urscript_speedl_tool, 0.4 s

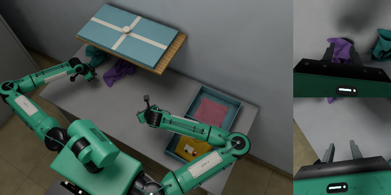R -114 1244 641, -33 75 58, 87 0 49, 43. L -434 1365 962, 33 92 21, -39 -7 92, 42. Base. Camera 1452, -7 86 50, 100 8 0

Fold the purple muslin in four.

speedl(in_tool([0.000, 0.001, 0.000, 0.00, 0.00, 0.00]), a=5) # right
rq_move(155) # right
speedl(in_tool([-0.074, -0.033, 0.085, 0.14, 0.47, 0.35]), a=5) # left
rq_move(164) # left
set_base([0.000, 0.000, 0.000])
